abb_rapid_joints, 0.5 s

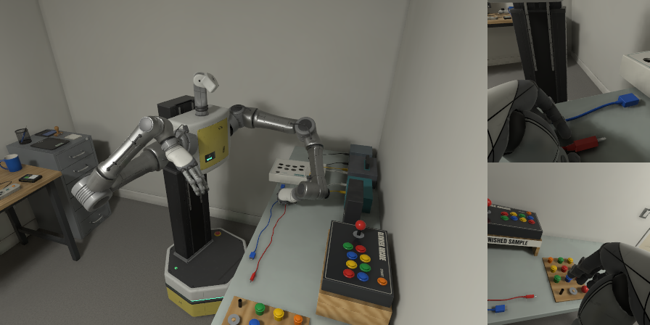R joints 4 84 49 132 -92 101 -121, 381 -382 333, 18 18 -97, 94 -33 12, 104, tips 9 -10 133, 25 112 135, 7 113 135, -11 113 131. L joints 87 30 -113 72 -49 95 74, 481 134 5, -16 52 -84, 96 29 0, 9, tips 17 -32 122, 18 -69 124, 7 -47 80, -11 -44 71. Torso joints 643. Base. Camera 1080 -1024 904, -53 71 -47, 80 60 -1
T_ROB_R: MoveAbsJ [3.6,83.6,48.9,131.6,-92.3,100.7,-121.0], vmax, fine, tool0;
T_ROB_R: g_MoveTo 103.7;
T_ROB_R: Set_thumb [8.8,-10.0,133.1];
T_ROB_R: Set_index [24.9,112.3,134.9];
T_ROB_R: Set_middle [6.5,112.7,135.3];
T_ROB_R: Set_ring [-11.4,113.1,131.3];
T_ROB_L: MoveAbsJ [87.5,29.7,-112.6,71.9,-49.0,94.9,74.1], vmax, fine, tool0;
T_ROB_L: g_MoveTo 9.5;
T_ROB_L: Set_thumb [16.7,-32.3,122.1];
T_ROB_L: Set_index [18.4,-69.2,123.7];
T_ROB_L: Set_middle [6.8,-46.7,80.1];
T_ROB_L: Set_ring [-10.8,-43.6,71.3];
Set_torso [642.8];
Set_base [0.0,0.0,0.0];

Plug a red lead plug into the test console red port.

T_ROB_R: MoveAbsJ [3.7,83.8,48.7,131.5,-92.3,100.6,-120.9], vmax, fine, tool0;
T_ROB_R: Set_thumb [8.8,-9.9,133.1];
T_ROB_L: MoveAbsJ [87.1,29.5,-112.7,71.5,-49.3,94.6,73.8], vmax, fine, tool0;
T_ROB_L: g_MoveTo 4.2;
T_ROB_L: Set_thumb [17.7,-35.8,122.5];
T_ROB_L: Set_index [18.6,-65.2,124.3];
T_ROB_L: Set_middle [6.7,-46.8,79.4];
T_ROB_L: Set_ring [-10.8,-43.6,71.4];
Set_base [0.2,0.1,0.0];
